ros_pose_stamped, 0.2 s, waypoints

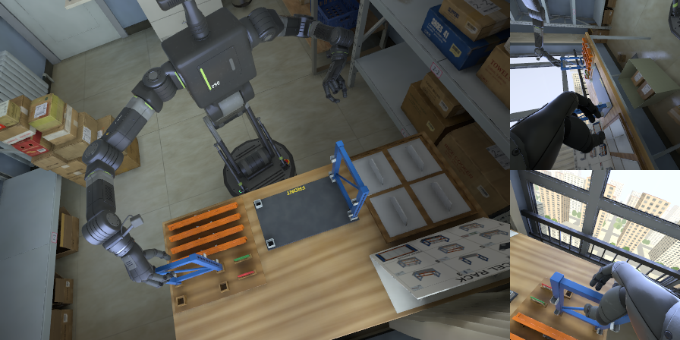R 584 -487 280, 9 33 -94, 96 -27 0, 34, tips 15 22 124, 24 71 125, 6 71 125, -10 40 66, -21 39 60. L 339 359 174, 77 0 -64, 0 100 0, 24, tips 15 -27 124, 24 -67 125, 6 -66 125, -10 -40 66, -21 -39 60. Base. Camera 886 -177 1069, -47 8 -88, 51 84 -19
right_pose: {position: {x: 0.5838, y: -0.4870, z: 0.2801}, orientation: {x: -0.783, y: -0.597, z: -0.140, w: 0.106}}
right_gripper: {position: 0.0339}
right_thumb: {thumb_x: 0.0150, thumb_y: 0.0224, thumb_z: 0.1243}
right_index: {index_x: 0.0236, index_y: 0.0713, index_z: 0.1253}
right_middle: {middle_x: 0.0064, middle_y: 0.0711, middle_z: 0.1252}
right_ring: {ring_x: -0.0098, ring_y: 0.0403, ring_z: 0.0662}
right_little: {little_x: -0.0211, little_y: 0.0388, little_z: 0.0596}
left_pose: {position: {x: 0.3387, y: 0.3587, z: 0.1737}, orientation: {x: -0.002, y: 0.906, z: 0.001, w: 0.423}}
left_gripper: {position: 0.0239}
left_thumb: {thumb_x: 0.0150, thumb_y: -0.0274, thumb_z: 0.1242}
left_index: {index_x: 0.0237, index_y: -0.0667, index_z: 0.1253}
left_middle: {middle_x: 0.0061, middle_y: -0.0660, middle_z: 0.1250}
left_ring: {ring_x: -0.0098, ring_y: -0.0401, ring_z: 0.0663}
left_little: {little_x: -0.0212, little_y: -0.0389, little_z: 0.0599}
base: {forward: 0.0000, left: 0.0000, turn_left: 0.000}

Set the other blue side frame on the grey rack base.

right_pose: {position: {x: 0.5836, y: -0.4867, z: 0.2800}, orientation: {x: -0.783, y: -0.597, z: -0.140, w: 0.106}}
right_gripper: {position: 0.0340}
right_thumb: {thumb_x: 0.0152, thumb_y: 0.0227, thumb_z: 0.1240}
right_index: {index_x: 0.0236, index_y: 0.0719, index_z: 0.1251}
right_middle: {middle_x: 0.0064, middle_y: 0.0711, middle_z: 0.1253}
right_ring: {ring_x: -0.0099, ring_y: 0.0400, ring_z: 0.0659}
right_little: {little_x: -0.0210, little_y: 0.0395, little_z: 0.0587}
left_gripper: {position: 0.0236}
left_thumb: {thumb_x: 0.0152, thumb_y: -0.0277, thumb_z: 0.1245}
left_index: {index_x: 0.0234, index_y: -0.0665, index_z: 0.1254}
left_middle: {middle_x: 0.0068, middle_y: -0.0660, middle_z: 0.1254}
left_ring: {ring_x: -0.0106, ring_y: -0.0402, ring_z: 0.0664}
left_little: {little_x: -0.0206, little_y: -0.0389, little_z: 0.0599}
base: {forward: 0.0002, left: 0.0001, turn_left: 0.000}
